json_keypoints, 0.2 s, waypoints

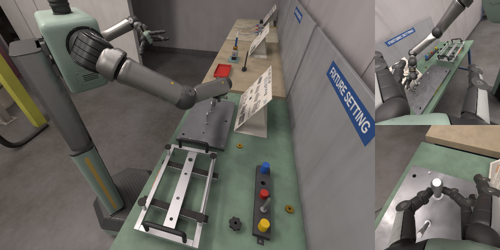R 726 -172 114, 42 62 -66, 85 -53 4, 14, tips 0 -17 144, 23 78 145, 0 15 146, -23 77 145. L 441 90 429, -23 -96 -14, -87 27 -42, 126, tips 0 76 145, 23 -103 129, 0 -74 147, -23 -103 129. Base. Camera -30 -919 772, 43 62 -66, 81 -59 -2
{"right": {"points": [675.0, -246.9, 193.0, 711.4, -163.0, 113.5, 740.0, -180.9, 114.9], "thumb": [0.0, -16.7, 143.7], "index": [23.0, 78.1, 144.7], "middle": [0.0, 14.8, 145.8], "ring": [-23.0, 77.4, 145.0]}, "left": {"points": [468.3, 205.5, 445.8, 377.6, 109.2, 398.4, 504.4, 70.4, 459.8], "thumb": [0.0, 75.5, 145.0], "index": [23.0, -102.6, 129.2], "middle": [0.0, -74.1, 146.5], "ring": [-23.0, -102.6, 129.2]}, "base": [0.0, 0.0, 0.000]}

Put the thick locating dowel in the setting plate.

{"right": {"points": [674.5, -247.4, 191.8, 716.7, -167.0, 112.7, 733.8, -177.8, 113.5], "thumb": [0.0, 6.5, 132.2], "index": [23.0, 78.2, 144.6], "middle": [0.0, -20.9, 124.4], "ring": [-23.0, 77.1, 145.2]}, "left": {"points": [467.9, 205.4, 445.9, 377.2, 109.1, 398.5, 503.9, 70.3, 460.0], "thumb": [0.0, 75.8, 144.9], "index": [23.0, -102.5, 129.3], "ring": [-23.0, -102.5, 129.3]}, "base": [0.2, 0.0, 0.000]}
